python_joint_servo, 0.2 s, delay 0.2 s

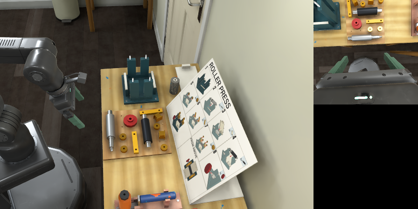R joints 30 -7 97 3 71 -10, 319 -213 166, 32 -12 -94, -36 -93 0, 110. Torso joints 227. Base. Camera 198 -833 937, 37 52 -77, 85 -52 5
arm.servo_j([0.531, -0.126, 1.692, 0.059, 1.235, -0.169])
arm.gripper.move(0.110)
torso.move(0.227)
base.move(0.000, 0.000, 0.000)

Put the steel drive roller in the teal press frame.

arm.servo_j([0.515, -0.105, 1.698, 0.048, 1.210, -0.033])
arm.gripper.move(0.070)
